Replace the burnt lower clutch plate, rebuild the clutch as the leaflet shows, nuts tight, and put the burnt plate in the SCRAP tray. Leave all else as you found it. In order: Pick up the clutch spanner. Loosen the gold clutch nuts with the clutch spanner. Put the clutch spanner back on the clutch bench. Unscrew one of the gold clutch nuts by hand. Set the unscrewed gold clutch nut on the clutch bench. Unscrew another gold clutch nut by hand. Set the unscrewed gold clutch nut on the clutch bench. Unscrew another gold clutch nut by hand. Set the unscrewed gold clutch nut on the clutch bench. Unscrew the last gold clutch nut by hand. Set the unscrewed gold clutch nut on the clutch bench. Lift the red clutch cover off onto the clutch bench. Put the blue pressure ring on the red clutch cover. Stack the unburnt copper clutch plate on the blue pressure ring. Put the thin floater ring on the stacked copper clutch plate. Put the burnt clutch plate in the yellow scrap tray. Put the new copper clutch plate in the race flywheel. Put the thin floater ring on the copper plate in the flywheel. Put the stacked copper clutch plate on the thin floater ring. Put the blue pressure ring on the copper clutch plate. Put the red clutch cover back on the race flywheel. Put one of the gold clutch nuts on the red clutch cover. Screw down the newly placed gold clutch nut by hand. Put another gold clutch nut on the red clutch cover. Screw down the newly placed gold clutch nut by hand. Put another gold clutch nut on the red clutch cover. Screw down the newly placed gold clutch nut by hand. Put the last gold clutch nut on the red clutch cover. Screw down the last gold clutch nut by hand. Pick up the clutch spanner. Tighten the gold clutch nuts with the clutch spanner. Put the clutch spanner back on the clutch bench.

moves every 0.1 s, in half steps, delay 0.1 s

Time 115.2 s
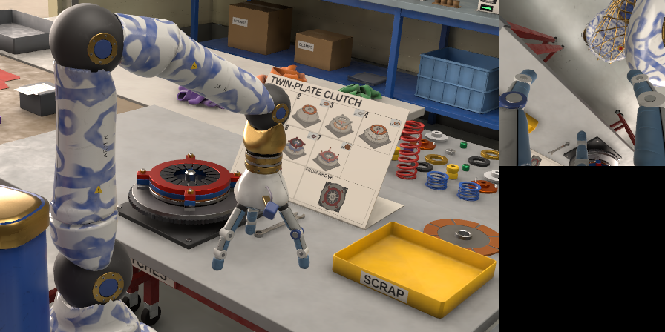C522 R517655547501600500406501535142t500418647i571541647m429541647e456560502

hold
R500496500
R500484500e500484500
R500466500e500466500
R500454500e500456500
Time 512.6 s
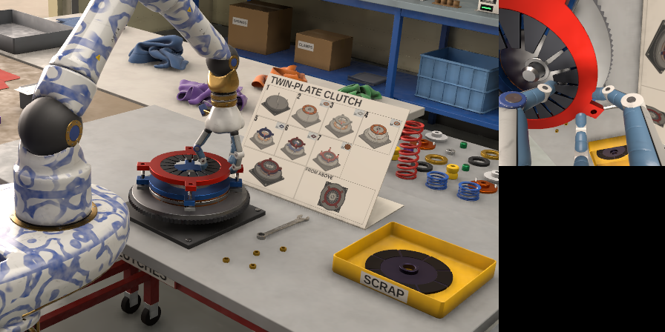C522 R498673683509600498599492513051t500451646i522512644m476512644e448560638

R500506500
R500506500
R499506498
R499506498
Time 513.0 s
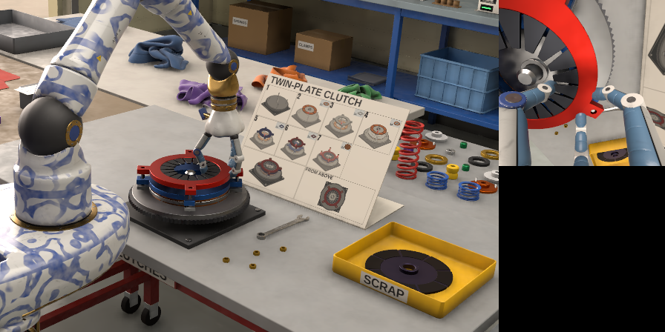C522 R498675683509600498599492513051t500451646i522512644m476512644e448561639

R499506498
R499506498
R499506498
R499508498
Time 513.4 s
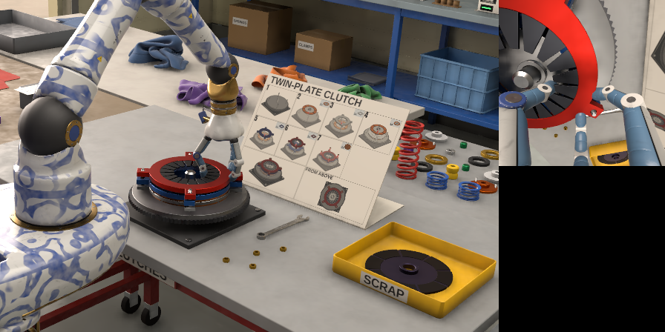C522 R498677683508600498599492513051t500451646i522512644m475512645e449562640

R500508500
R500494500t500535489i486478489
hold
hold
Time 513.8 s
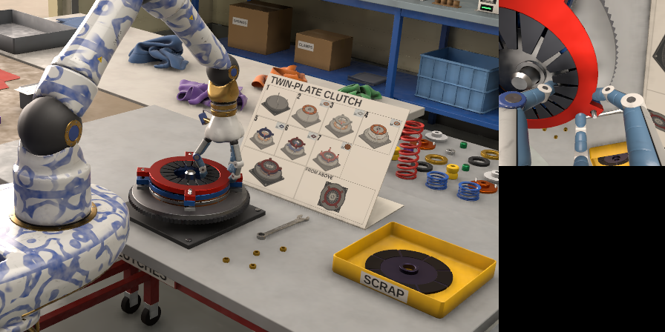C522 R498678683508600499599492513051t500451646i522512644m475512645e449563640

R499496498
hold
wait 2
R499498498
R499502498
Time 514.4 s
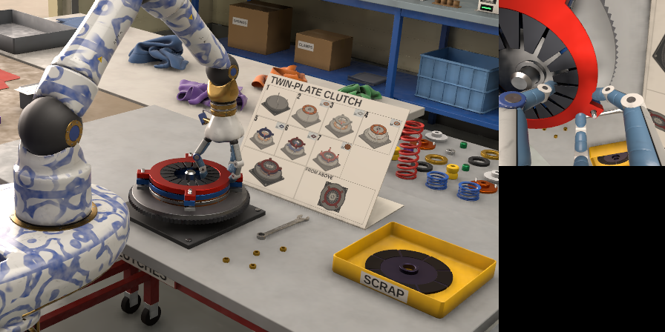C522 R498678683509600498599492513051t500451646i522512644m475512645e449563640

R499504498
R500504500
R500504500498500504500
R500496500
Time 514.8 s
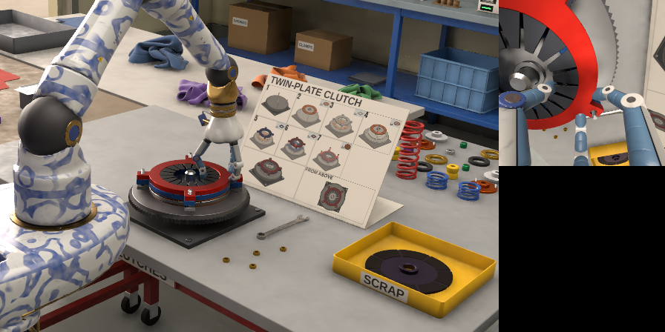C522 R498679683509600498599491513051t500451646i522512644m476512644e449563640

hold
hold
Ri487478490
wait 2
R499500498500500500500t500521496i491488495m509489495
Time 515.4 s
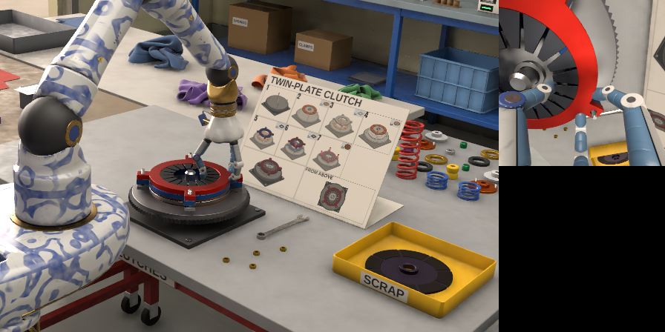C522 R498679683509600498599492513051t500451646i522512644m476512644e449563640

Rt500502500i499499500m501499500
Rt500499500i501500500m499500500
Rt500499500i501500500m499500500
Rt500499500i502500500m498500500
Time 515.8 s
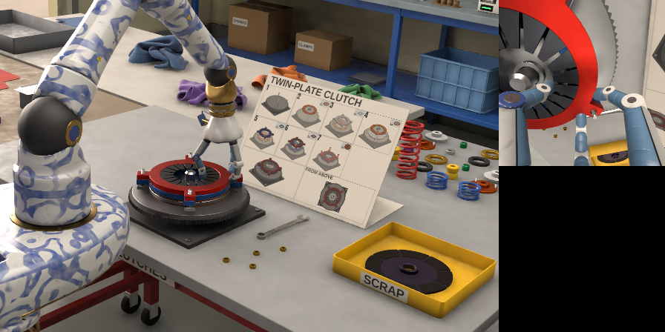C522 R498678683510599498599490513054t500449646i523513644m475513645e448563640

Rt500498500i502500500m498500500
Rt500493500i512506501m488506501
Rt500491500i523513501m479512501
Rt500495501i519511502m480512501
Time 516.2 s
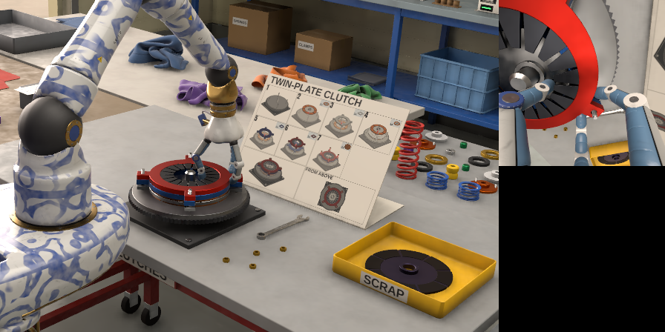C522 R498679683509600498599491513062t500446646i527515645m471515645e449563640

Rt500500501i511507501m490507501
Ri503502500m499502500
hold
hold
hold
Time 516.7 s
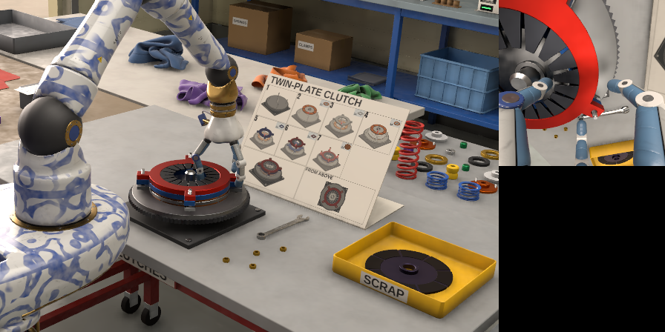C522 R498679683509600498599492513091t500442646i545525646m455526646e449563640

Rt500499499
hold
hold
hold
hold
hold
Rt500500501
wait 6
Rt500499499
hold
hold
hold
hold
hold
Rt500500501
hold
hold
hold
Rt500499500
hold
hold
hold
Rt500499499
hold
hold
hold
Rt500499500
hold
hold
hold
hold
hold
R499500498
hold
R497500500
R497500500
R497500500t500498501
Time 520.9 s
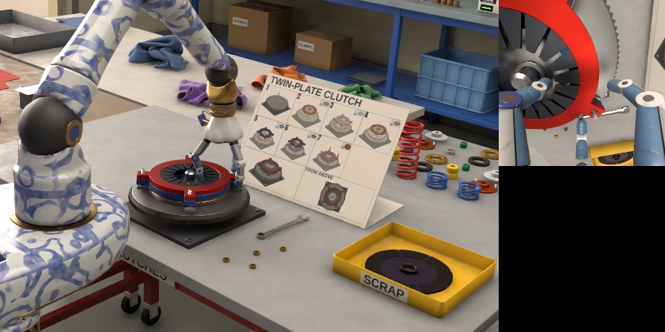C522 R498679683509600498599492513091t500443646i545525646m455526646e449563640

R497500500t500497501
R497500500
R497500500t500496500
Rt500495500
hold
Rt500494499
Rt500493499
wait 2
R496490498t500493499
R496478498t500492499
R497466500
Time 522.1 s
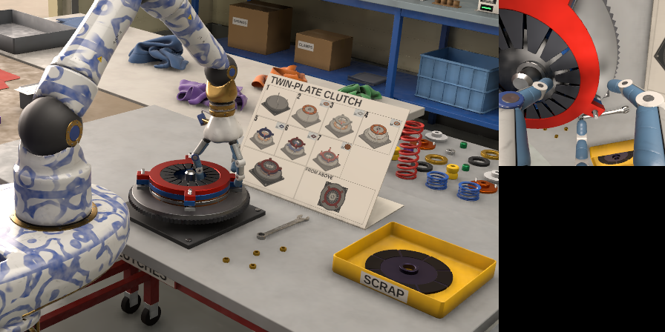C522 R497678683509600498599491513091t500443647i545525646m455526646e448562640

R500460500t500497500
R500466500
R500476500t500504500
Rt500507500
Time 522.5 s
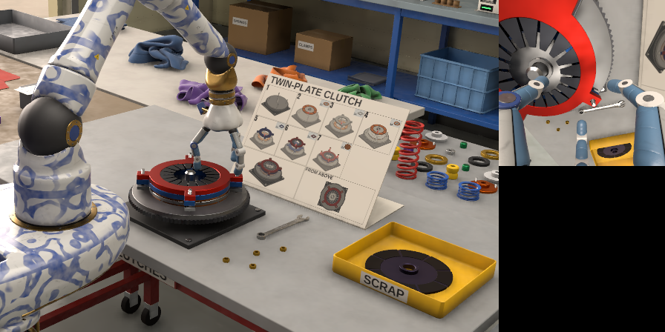C522 R497671682509600498599491513095t500437646i545525646m455526646e446559637

R500496500t500508500
Rt500506500
Rt500505500
hold
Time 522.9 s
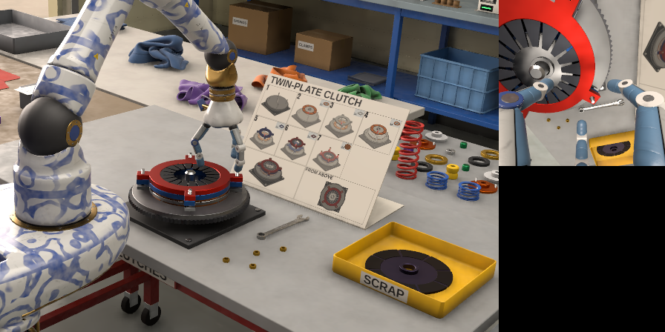C522 R497669682509600498599491513089t500445646i545525646m455526646e446558636

Rt500497501i504503501m496502501
Rt500488502i512507502m488507502
Rt500477501i520512501m479512501
Rt500478500i521512499m479513499
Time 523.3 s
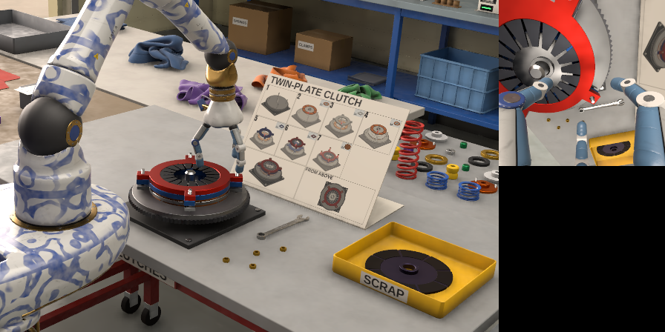C522 R497669682509600498599492513105t500439648i553530648m448530648e446558637

Rt500484498i515509498m485509498
Rt500492499
Rt500496499
hold
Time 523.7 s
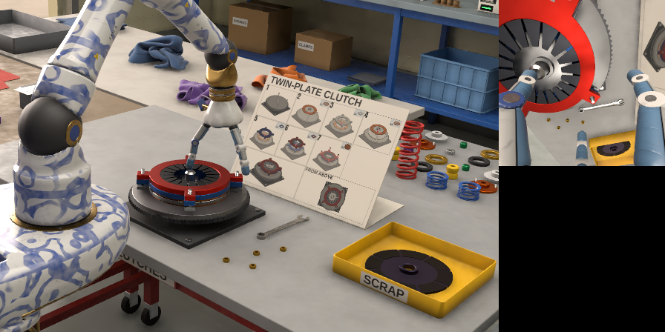C522 R497669682509600498599492513142t500419647i571541647m429541647e446558637

Rt500506500i497498500m503498500
R500500497500498500500t500513500i492495500m508495500
R501500492500494500500t500512500i490494500m510494500
R501500486500490500500t500509500i490494500m510494500
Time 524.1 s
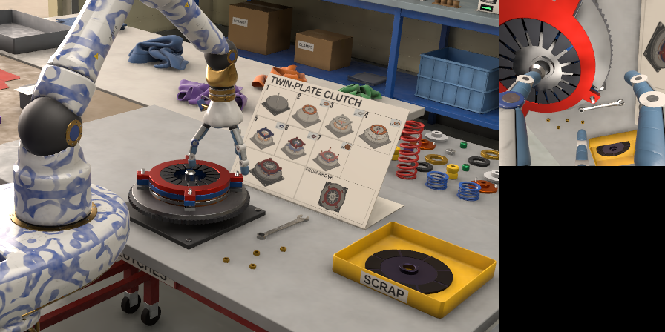C522 R497669682509600498599492514133t500428647i565538647m435538647e446558636

R501500483501488502500t500506500i490494500m510494500
R504500480501486502500t500504500i490494500m510494500
R503502476501482502500t500504500i490494500m510494500
R502502472498478501500t500506500i490494500m510494500
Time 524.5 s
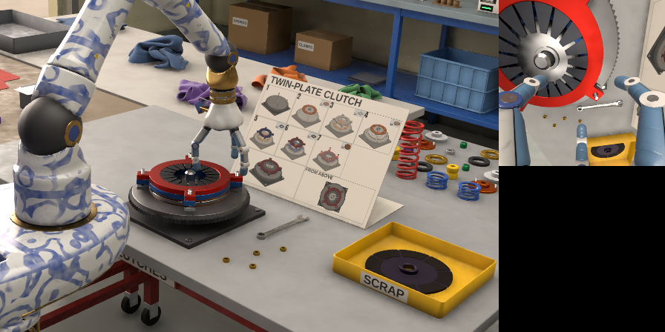C522 R498669678508600499597492524108t500436647i553530647m447530647e447557634

R504500468498476501500t500507500i490494500m510494500
R505502463500474503500t500508500i490494500m510494500
R505504461501472502500t500508500i490494496m510494496
R505502461501470502500t500509500i489494492m510494492
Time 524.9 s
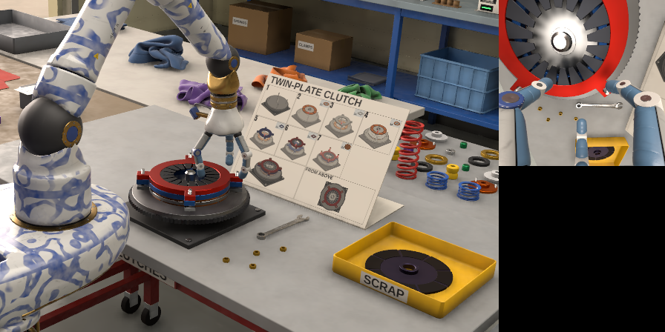C522 R498670671507600501591493541084t500444647i541523647m459523647e449554629

R505502461500470503500t500509500i489494488m511494488
R505502461500470503500t500509498i490495490m510494490
R505502461498470501500t500511493i491495494m509495494
R504502459498470501500t500512489i491495497m509495497
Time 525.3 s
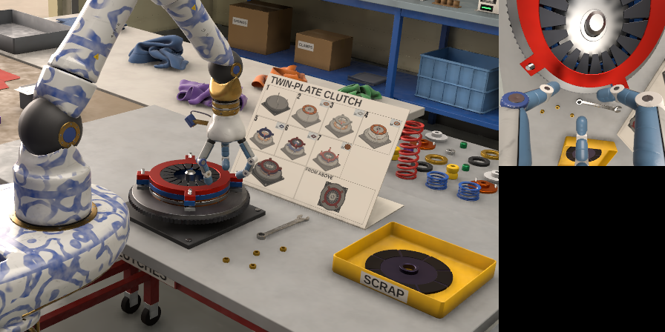C522 R499671663506600502580494560055t500456646i527516634m473515634e452552623

R504504459498470501500t500512488i494497499m506497499
R505508461500470503500t500510492i495497499m505497499
R505510463500470503500t500508497i497498500m503498500
R504510462498470501500t500506499
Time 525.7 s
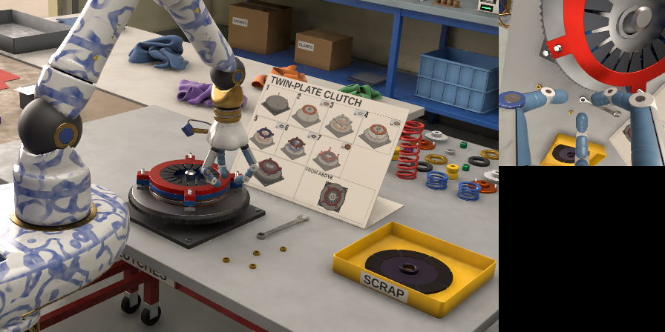C522 R500672655504600503564495576033t500471633i519511633m480511633e454550618

R504512462498470501500t500505500
R505514463498470501500t500504500m501500500
R505516463498474501500t500503499i498499499m502499499
R504518465498476501500t500505498i494497497m506497497
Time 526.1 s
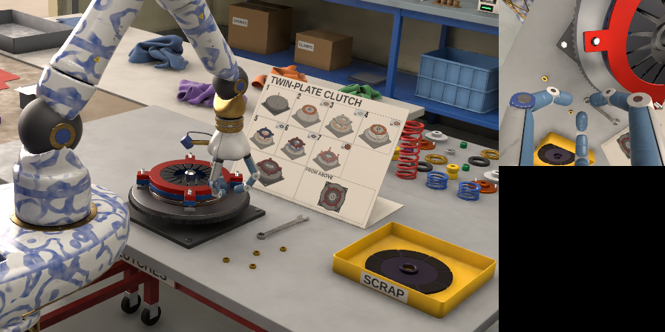C522 R501675647503600503546496589027t500477633i518510633m482510633e457550614

R504520465498478501500t500501499i499499499m501499499
R504524465498478501500t500501501i502501501m499501501
R505524469498478501500
R503526470498478501500i502501501m498501501
